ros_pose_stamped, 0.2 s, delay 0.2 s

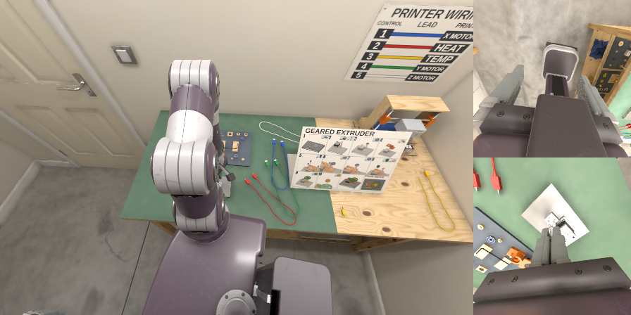R 99 -406 959, 1 0 -100, 42 91 0, 7. L 387 145 1072, 0 0 -100, 0 -100 0, 94. Base. Head -79 58. Camera -46 -68 1697, 10 -52 -85, -98 -18 0
right_pose: {position: {x: 0.0992, y: -0.4057, z: 0.9587}, orientation: {x: 0.214, y: 0.977, z: 0.002, w: 0.004}}
right_gripper: {position: 0.0065}
left_pose: {position: {x: 0.3873, y: 0.1453, z: 1.0721}, orientation: {x: 1.000, y: 0.000, z: 0.000, w: 0.000}}
left_gripper: {position: 0.0940}
base: {forward: 0.0000, left: 0.0000, turn_left: 0.000}
head: {pan: -1.386, tilt: 1.015}

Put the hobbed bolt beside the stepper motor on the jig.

right_pose: {position: {x: 0.0994, y: -0.4069, z: 0.9363}, orientation: {x: 0.236, y: 0.972, z: -0.002, w: 0.002}}
right_gripper: {position: 0.0000}
left_pose: {position: {x: 0.3874, y: 0.1445, z: 1.0722}, orientation: {x: 1.000, y: 0.000, z: -0.001, w: 0.000}}
base: {forward: 0.0000, left: -0.0002, turn_left: 0.000}
